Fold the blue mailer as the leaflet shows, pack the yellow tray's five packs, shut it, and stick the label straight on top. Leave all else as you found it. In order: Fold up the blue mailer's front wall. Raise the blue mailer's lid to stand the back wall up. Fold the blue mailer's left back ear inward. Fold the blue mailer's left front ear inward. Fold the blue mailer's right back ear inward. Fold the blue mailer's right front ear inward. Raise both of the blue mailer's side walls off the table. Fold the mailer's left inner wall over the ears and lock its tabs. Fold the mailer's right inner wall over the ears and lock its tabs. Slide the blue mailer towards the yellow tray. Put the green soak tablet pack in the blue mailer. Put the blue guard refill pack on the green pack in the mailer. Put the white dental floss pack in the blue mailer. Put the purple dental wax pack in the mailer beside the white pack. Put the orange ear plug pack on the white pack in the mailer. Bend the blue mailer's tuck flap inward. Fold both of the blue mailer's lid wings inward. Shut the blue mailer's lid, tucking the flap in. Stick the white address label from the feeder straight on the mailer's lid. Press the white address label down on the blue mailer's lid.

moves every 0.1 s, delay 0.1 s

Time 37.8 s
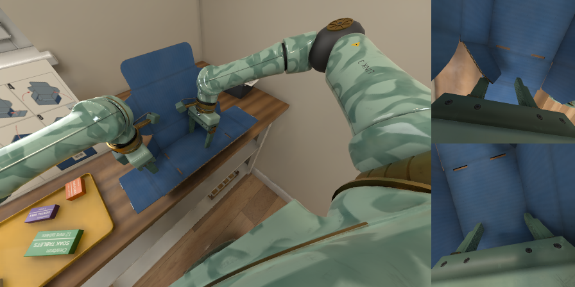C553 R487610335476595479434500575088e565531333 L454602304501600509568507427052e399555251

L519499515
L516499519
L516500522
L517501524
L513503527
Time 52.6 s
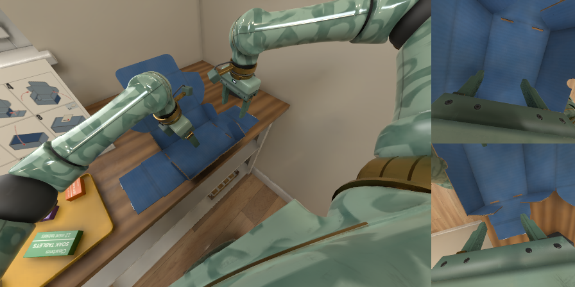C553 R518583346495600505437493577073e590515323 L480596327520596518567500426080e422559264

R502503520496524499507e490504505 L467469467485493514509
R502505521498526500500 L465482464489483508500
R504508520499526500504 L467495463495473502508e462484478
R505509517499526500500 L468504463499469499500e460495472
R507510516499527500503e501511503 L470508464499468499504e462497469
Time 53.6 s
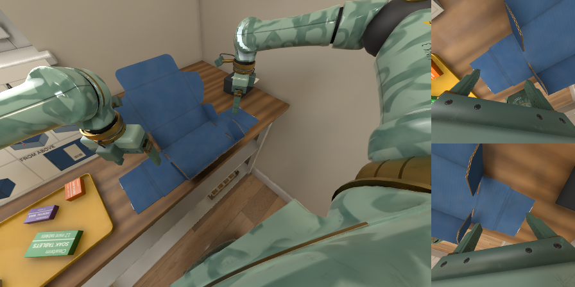C553 R525593364497600497528504596095e585521326 L450589297504600503600496502096e393539247

R510520508499526500500e501507501 L487519487499469499500
R508524506500525499500e502512501 L490525488498469499500
R507527504500521499500e501516502 L493531490498471499500
R504524502500512500500 L497530494499482500500
R501519500500504500500 L500525497499493500500
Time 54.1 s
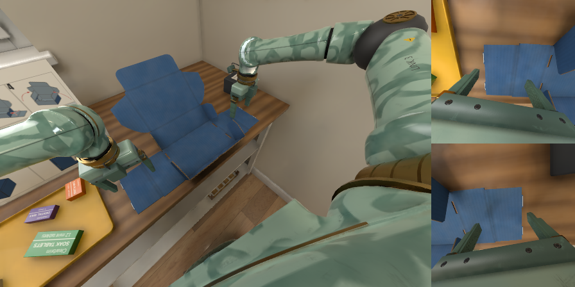C553 R530606368497600497568505573099e586528327 L444602291504600503582495558099e388543240

R500514499 L501517499500498500500
R500509499 L500510500
L500504500
R500504499 L500504500
hold
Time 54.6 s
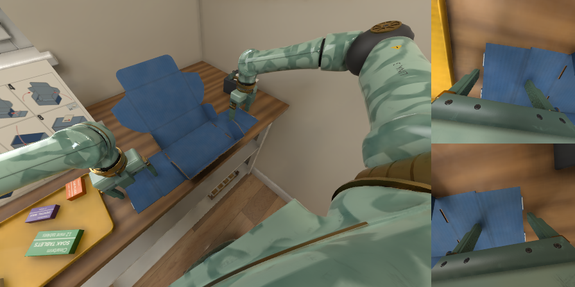C553 R530612369497600498571504570099e584531328 L444610291503600503577496563099e388548240

hold
R499503499 L501503501
R498502499 L503503502
R496501498 L504502503
R494501496 L506502505
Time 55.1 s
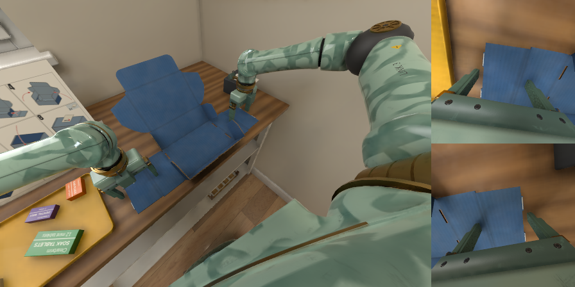C553 R530612369498600498571503570099e584531328 L444610291502600502577497563100e389548241

R493501494 L507502506
R493501494500499502500 L507502506502501499500
R495501496503499506500 L506501505506501502500
R496500497507499510500 L505500504511500506500
R497499497509500512500 L504499503513500508500
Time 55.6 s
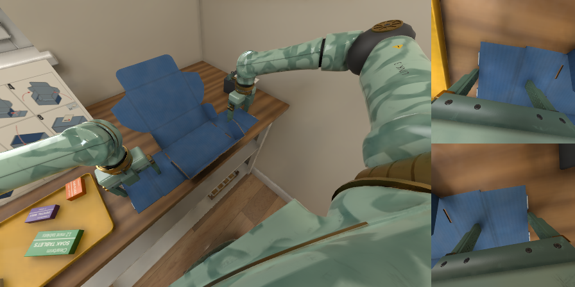C553 R528612368495600501571502570101e586531328 L446610292500600505577497563101e390547243

R497498497509500513500 L504499503513500508500
R497497497509500513500 L503498503513501508500
R497497497508501512500 L503498503512500507500
R495496498505504508500 L502497504508496504500
R494495499501507504500 L501495504504493500500
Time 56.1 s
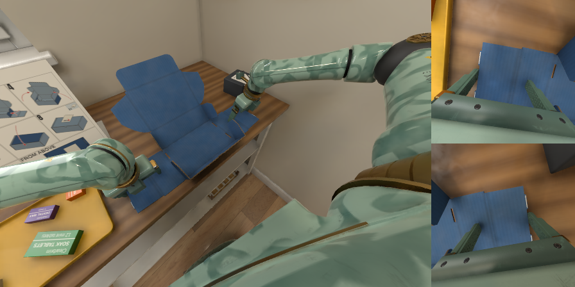C553 R528610368476595520572504570101e600534321 L446609292483595526577497564101e391545245

R494490498498505504500 L501490504504494497500
R495485496496502505500 L503485503505498495500
R495482494495500506500 L504481503506500495500
R494480494495499506500 L505479504505501495500
R493477493496498505500 L506477506504501496500
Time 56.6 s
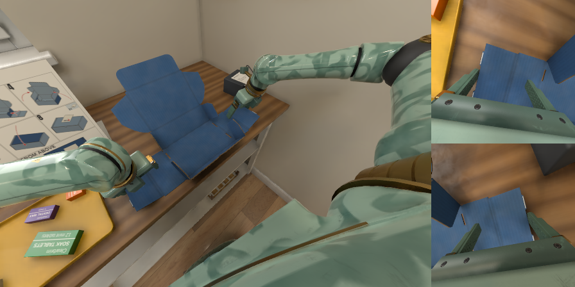C553 R527605368471593520577510564100e602533319 L446604293483594531571489570100e390542244

R492475492496498504500e502491498 L507475506504501496500
R491474490496498503500 L510473508503502496500
R489472488495497503500 L512472510502502495500
R486472486494497502500 L514471513502503495500
R483472483494497501500 L517471515501503494500e506491507
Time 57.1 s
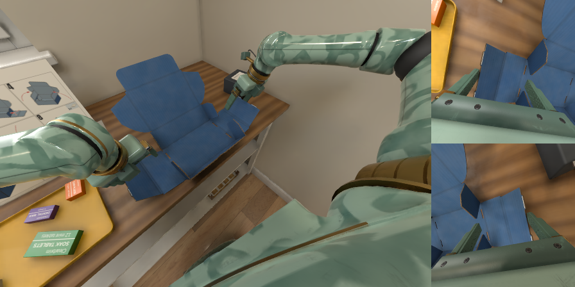C553 R523589363464593512573520565100e602528318 L451588297492593536572480567099e391533244

R480474480493497500500 L520473518500502493500e510493511
R477475478492498499500 L523475521499502492500e513492514
R475480476491498499500 L525480524498502492500e516496517
R473484475491497499500 L527484525498503491500e517502518
R473488475491497499500 L527488524499503490500e516506516
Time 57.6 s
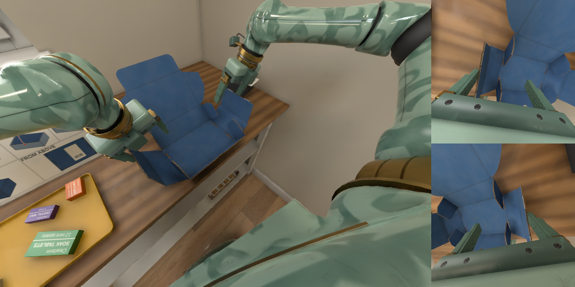C553 R512578354465594500572527564099e596522321 L461577307504594534571474565099e396530250

R475491477491497500500 L524491522500502491500e515507514
R485494486 L515494513
R498498497 L504499502
R512503509500500498500 L489503489499500501500
R523507520502500495500 L477507478496501502500
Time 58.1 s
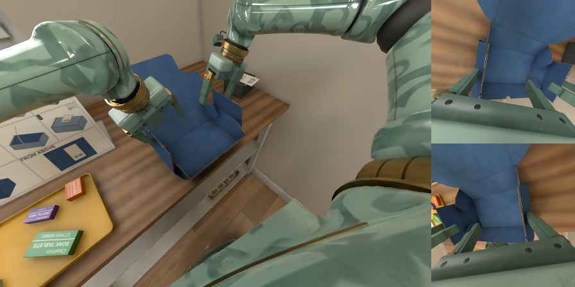C553 R503574345466593488570533563099e588518324 L471573315515594532570467563099e403532256

R527511525502499495500 L472511474495501502500
R528514526502499495500 L472514473494501502500
R526518523503499494500 L474518475494500503500
R523521520503500493500 L477521478494500504500
R520523518503500493500e498504502 L480524480493501504500e491511489
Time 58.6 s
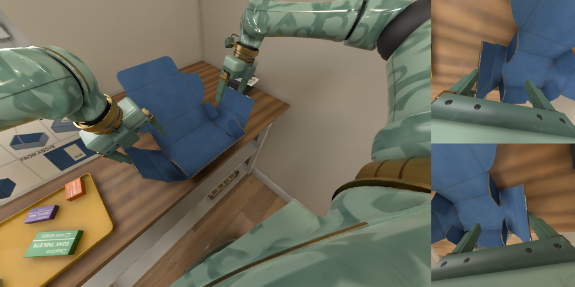C553 R516580357475596491572525565099e591522324 L457579303512596524572475565099e392533246

R518524516503500493500e497503502 L482524483493501504500e493512491
R519522517503500494500 L482522482494500503500e491511488
R519519517502500495500 L482519482495500502500
R512511510 L488512488
R504503503501500499500
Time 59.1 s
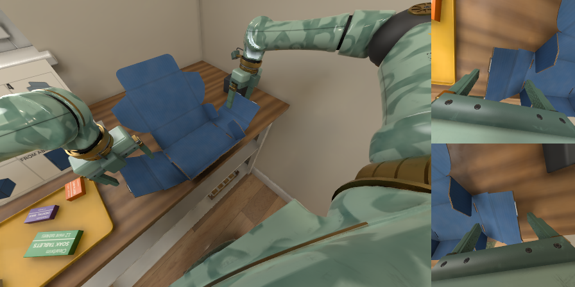C553 R527593367487599495574513566099e590525325 L446592293506599513573487567099e387539239

hold
hold
hold
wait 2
R500499498 L500498498
hold
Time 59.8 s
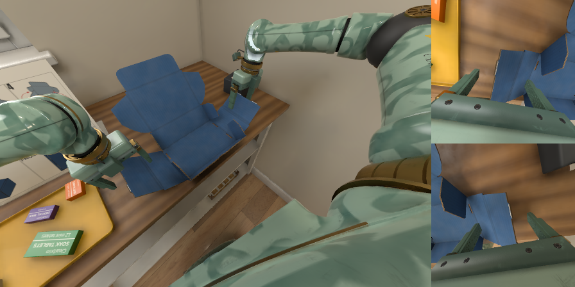C553 R528594368488599495574512566099e590525325 L445593292506599512574488567099e386540238

hold
hold
R500481498501497500500 L503479502
R499465497501494500500 L508462506499500501491
R497468494501486500500 L522469516497500502500
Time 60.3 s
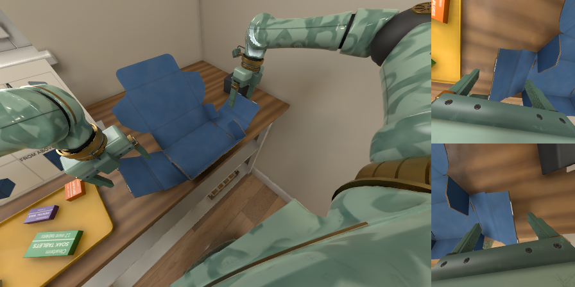C553 R528588367488599496572512569099e591524324 L446586293506599512574488567098e387537238

R495481492502478499500 L536486529496500502491
R494490491502473498500 L543495536495500502500
R493493489502471498500 L546496537496500502491e552495544
R491494488503471499500 L546496536496500502500e554499538
R491495489503471499500 L542501534497500501500
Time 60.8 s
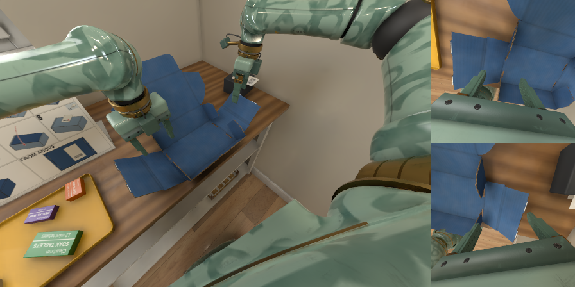C553 R524580362493600495529507595099e589521325 L469580311501600502574498567072e413527263

R489496490502471499500 L531518525498500501500
R487497491501472498503e488497504 L518536514
R483499492501472498500e484496505 L508550506
R481501494500471498503 L503555502501500500500
R477505496499471498500 L502548500
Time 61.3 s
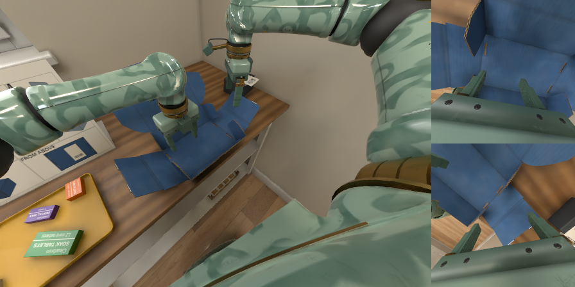C553 R517579358498600495480504598105e584520327 L479597319500600499574500567072e425536269

R474507498499472498500 L500535500
R474510499499473497500 L500522499
R476512501499475497500 L500511499
R484518501499484499500 L500507499
R493522500500493500500 L500508499
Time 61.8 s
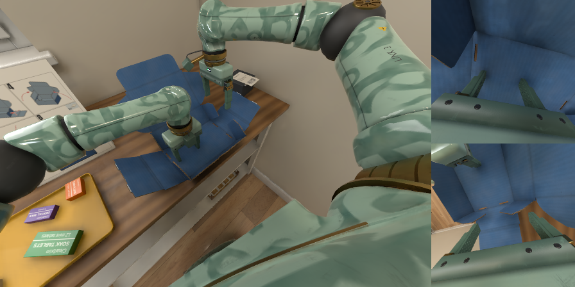C553 R504584358506600493436509576105e568524331 L479610319500600500574500567071e427546269

R498516501500498500500
L500508499
hold
hold
hold
hold
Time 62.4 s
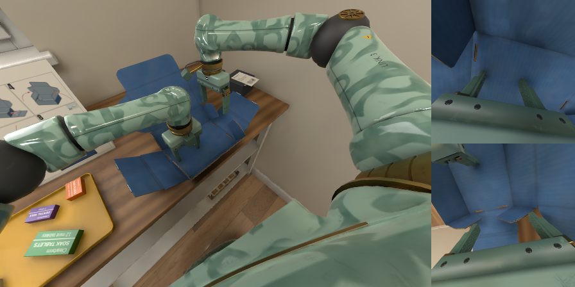C553 R502590358506600493433509574105e565528332 L479610319500600500574500567071e426546269

R500500501
hold
R500500501
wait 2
R506501494499500499500
R512501487498500498500
R514501485
R514502485499500499500
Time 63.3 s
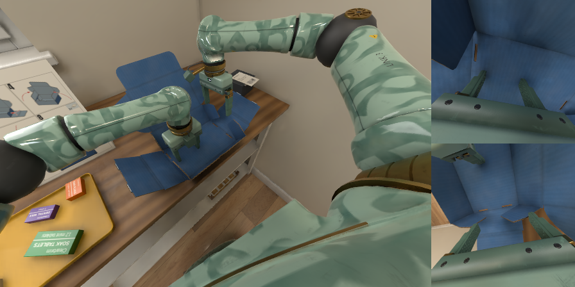C553 R506590354508599492433511574105e567527332 L479610319500600500574500567071e426546269

R514503484497500498500
R514504485496500496500
R511506488497500497500
R507506491
R504507495501500502503
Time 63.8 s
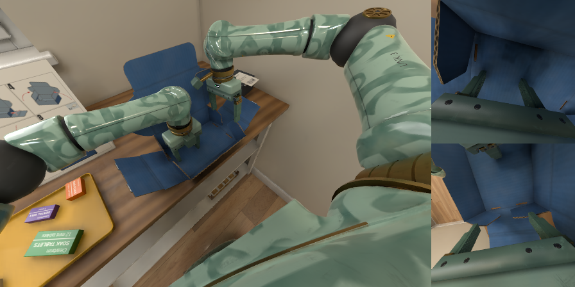C553 R512591347510599490433514573105e574527331 L479610319500600500574500567071e426547270

R501507499503500503491
R499506502502500502500
R497506503499500500476
R497506503
R497506504500500500489
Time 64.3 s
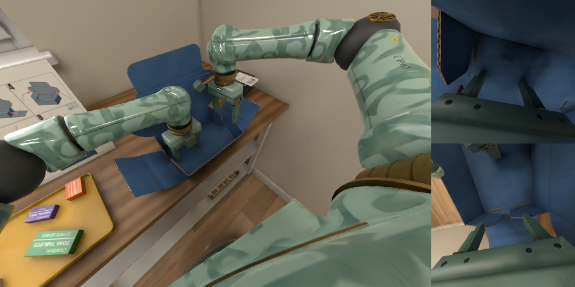C553 R512592347506600493433509574082e577528330 L479610319500600500574500567071e426547270

R496507505501500501500
R496507505502500502490
R496509505503500503500
R497508505504500503494
R498509503503500503500
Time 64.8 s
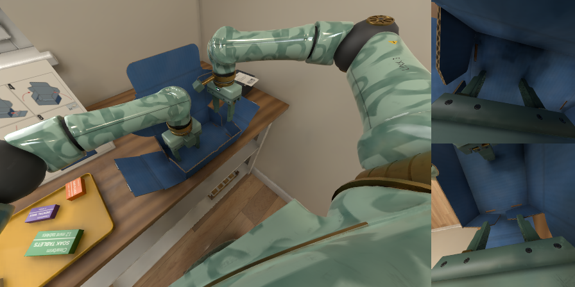C553 R510593349502600498433503574052e578530331 L479610320500600501574500567071e426547270

R499508502502500502494
R499508501502500502500
R499507501502500502500
hold
hold
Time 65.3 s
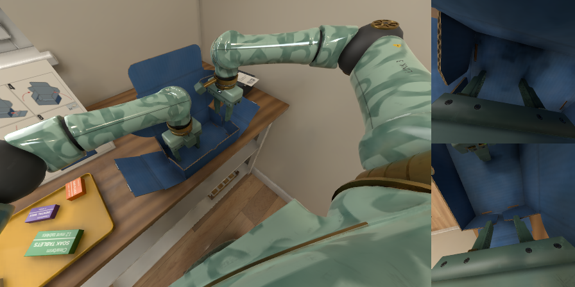C553 R509594349497600504433495574045e581531330 L479610319500600501574500567071e426547270

hold
L499486500499500500488
L499464500499500500477
L499450501
L498449501500500499490
L494455498
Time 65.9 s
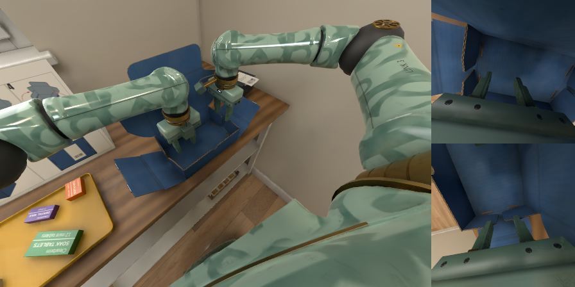C553 R509594349497600504433495574045e581531330 L479594319500600500574500567038e425534269

L488463492500500499494
L477478481501500498500
L467493471501500498493e456499477
L462499467502500497500
L462501467502500497494
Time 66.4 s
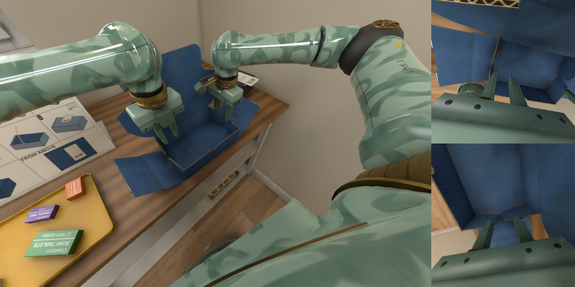C553 R509594349497600504433495574045e581531329 L469581311503600503574496567025e412528263

L463502467501500497500
L463501466501500497494
L462501466502500498500e462510456
L462503466502500497497
L465510469502500496500
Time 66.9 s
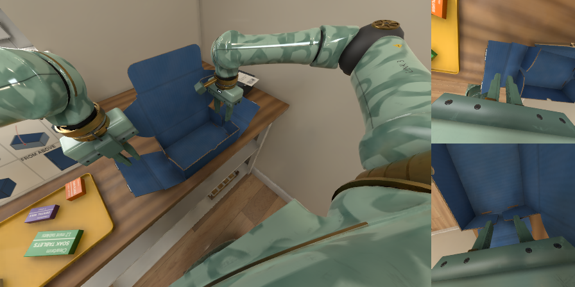C553 R509594349497600504433495574045e581531330 L449580293508599508574488567013e389531242

L471519474503500496500
L483531484503500496500
L496535496502500497500
L508517508501500498500
L517495517501500499500
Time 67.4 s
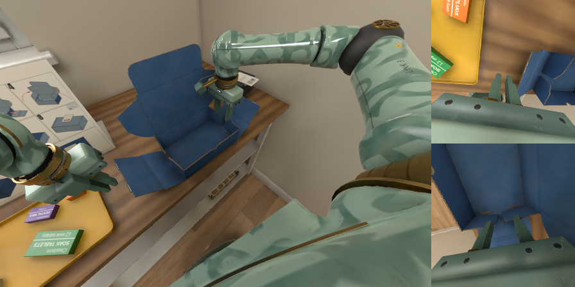C553 R509594349497600504433495574045e581531330 L437592282516598514572479566010e378543222

L521483520501500499500
L521480521501499499500
L521480521502499498500
L522482521502500497504
L522485522503500497500
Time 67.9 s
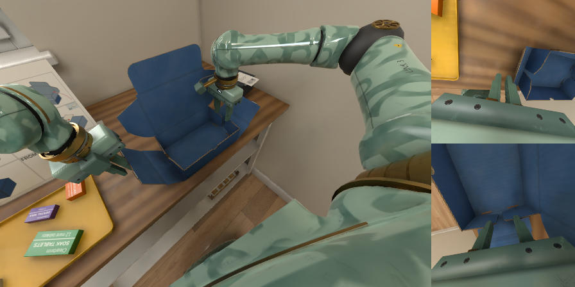C553 R509594349497600504433495574045e581531329 L447585292518597516571476566010e384539234

L523489522504500496506
L522493521504500496500e512506517
R500507500499500500495 L522496521505500495526
R500507500501500501500 L521502520506500493500
R500507499502500502492 L518510518507500492513
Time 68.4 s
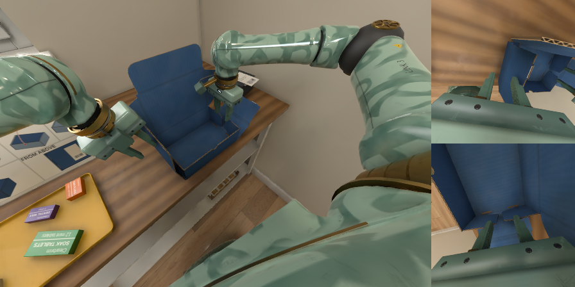C553 R509594349497600504433495574041e581531329 L460579303525594522569467564046e391539245

R500507499503500503500e506501498 L514515514507500493500
R500505500504500503494 L511517510505500495506
R501506500504500504500 L509519508503500497500
R501505500504500504500 L507519507502500500491
L505519505501498506500
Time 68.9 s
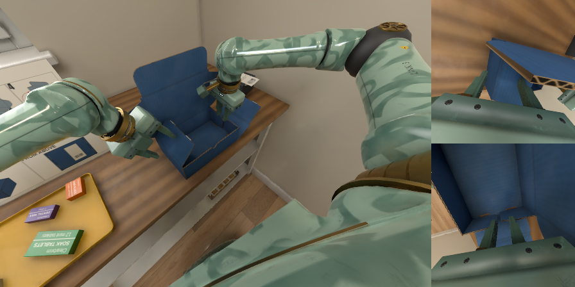C553 R509595349490599511433485573025e585532328 L467587310535588531565453560065e393550246

L503518505501496512486
L501516504501495516500
L499515503501495518494
L497514502501496518500
L496513501500496519500
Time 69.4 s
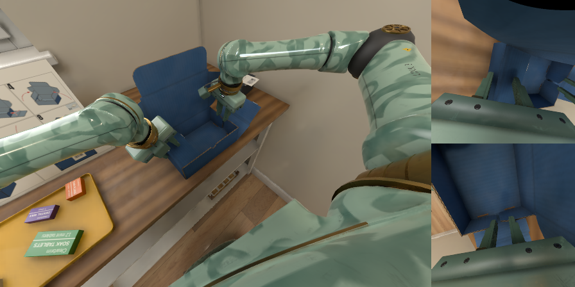C553 R509595349489598513434483573025e586532328 L469596313513593535570466563041e400548254

L497515501499497519500
L498515501499498519497
L498516501498499520500
L497513501499499518490
L497509499499499511500
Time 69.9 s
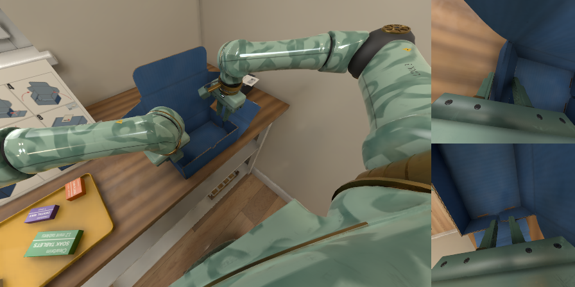C553 R509595349489598513434483573025e586532328 L467603314478591535574492567038e414542264

L497504497499500504490
L495504495
R501505499 L495505495499500501490
L495506495498499501490
L494506495497499501490
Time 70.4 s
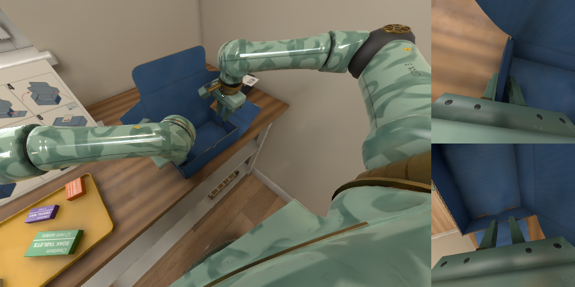C553 R509595349489599513434483573026e586532328 L466605313470588537574498567022e417540266

L495507495497500501490
L496507496497500501491
L496507497497499501492
R500505501500500500500
L498507499
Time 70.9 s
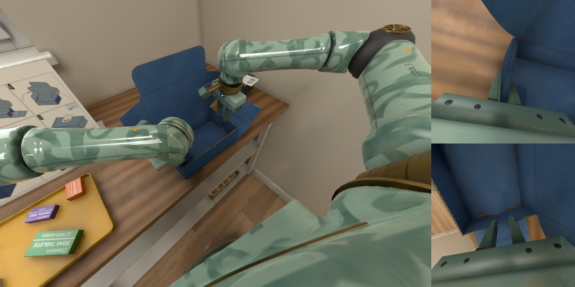C553 R509595349489599513434483573026e586532328 L465605312469588537574498567010e416540265

L498509499498500500496
L498511499498500500496
L498514499e500513499
L498517499
L498519499499499499509
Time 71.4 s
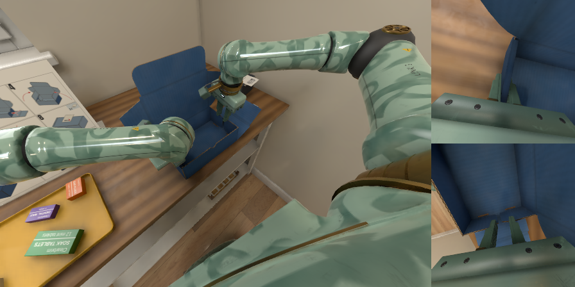C553 R509595349488598513434483573026e586532328 L465606313468588536574500567010e416541266

L498518499499499500500
hold
hold
hold
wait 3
R510484500499501500500
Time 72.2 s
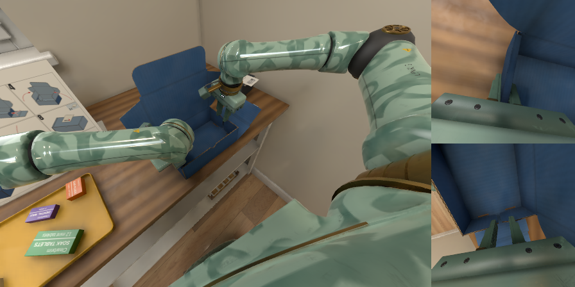C553 R509595349488598513434483573026e586532328 L465608312470589534574499567010e416543266

R519465500498504500497
R520466503496515499500
R518481507492526498496
R518488511490530498500
R519490513490530498497
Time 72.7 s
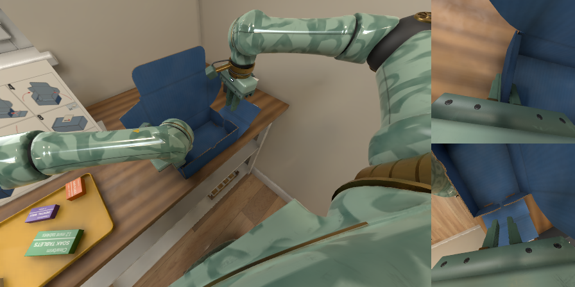C553 R518583350492599509451488586019e591527325 L465608312471590533574499567010e416544265

R518492514491531498500
R517495516491531498500
R517499519493531499500
R516502523495531499497
R516505525495532499500
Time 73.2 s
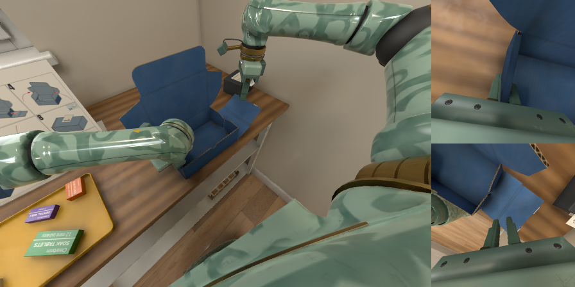C553 R528580358495600496507505600016e593524324 L465608312471590533574499567010e416543265

R515508526496532500500e498499501
R514509526496531500500e497499501
R515510527496530500500e495502503
R516518526495524501500e494507504
R516528523495516503503
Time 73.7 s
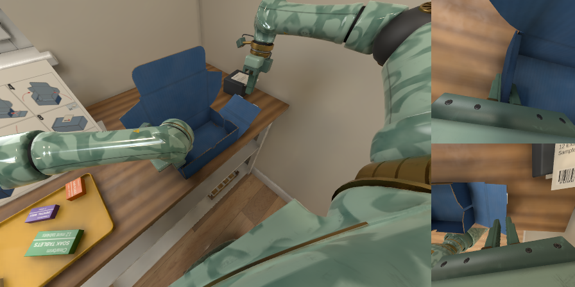C553 R537583372491599491563513577013e591524325 L465608312471590533574499567010e416543265

R510537514497508503500
R503540505498502503500
R500526501499500502494
hold
R499501500
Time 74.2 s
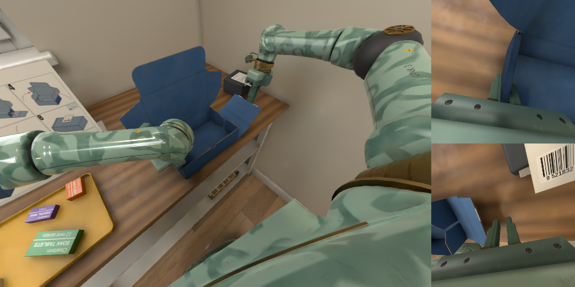C553 R542600378485598486573521565009e588532327 L465608312470590533574500567010e416543265

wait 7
R499501501
hold
hold
hold
R490490492
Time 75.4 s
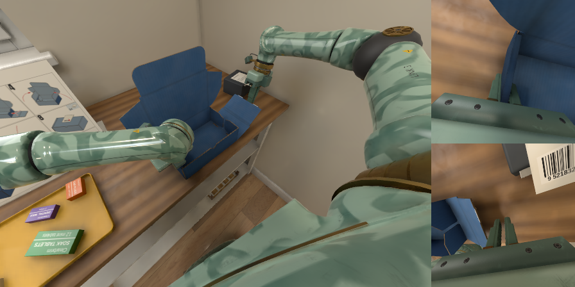C553 R541601379485598486573521565009e588533327 L465608312470590533574500567010e416544265

R480480483499500501500
R477476479
R476476479498500501500
R475477478497500501500
R474477478497499502505e497486499
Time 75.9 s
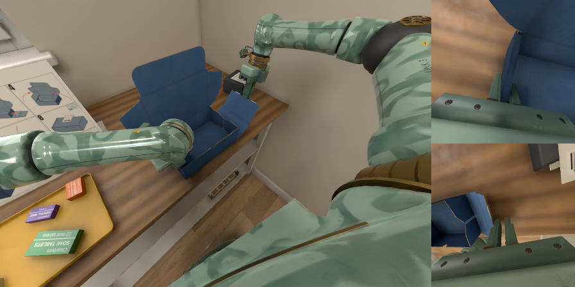C553 R532591370483597485573522565009e590528326 L465608312470590533574500567010e416544265

R474481477497499504500
R472486476496500505515
R473492477494500505500
R475497478494500505524
R477504481493500507500
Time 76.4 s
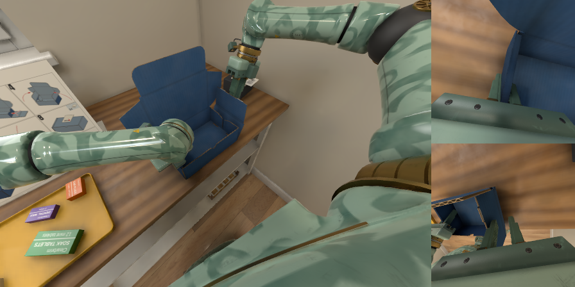C553 R518581358477595479571531563024e588524326 L465608312471590533574500567010e416544265

R481511484493500508512
R485516488494500507500
R489517491495500505505
R492519493
R493519495500500501491
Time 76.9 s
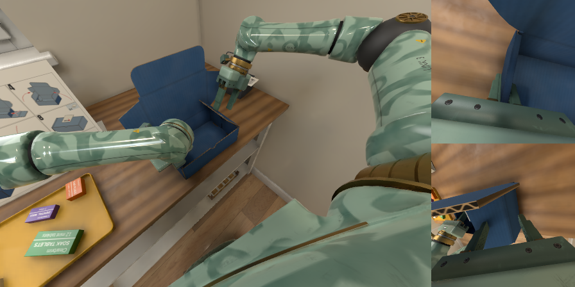C553 R509587349466589469566546559064e587528327 L465608312470590533574500567010e416544265

R494519497506502500500
R495518499512504499486e507499497
R496516501517505499500e509496496
R497514502518505499494
R498513504518505499500
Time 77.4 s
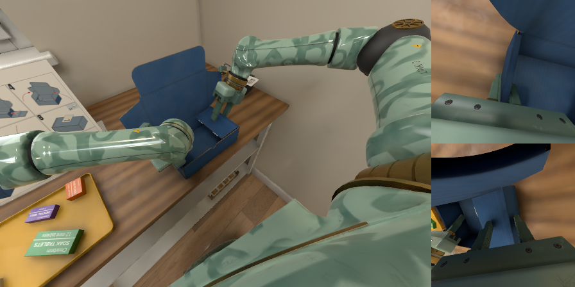C553 R506596348464592485569537562046e589530326 L465608312470590533574499567010e416543265

R498516504518504499497
R499517504518503498500
R499519503518502497500
R498517504519501497500
R499514504518501498490
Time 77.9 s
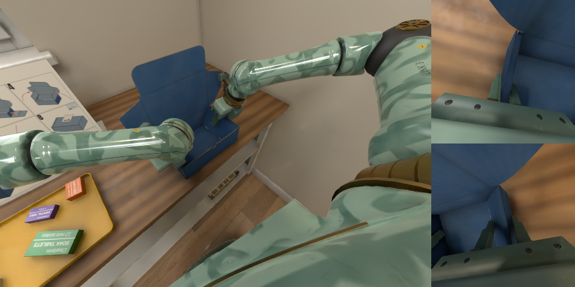C553 R505604349467592522574510567038e590531326 L465608312470590533574500567010e416543265

R501509504511501499500
R501506503503500500490
R503505504
R504506505500501498490
R505507506500501498490
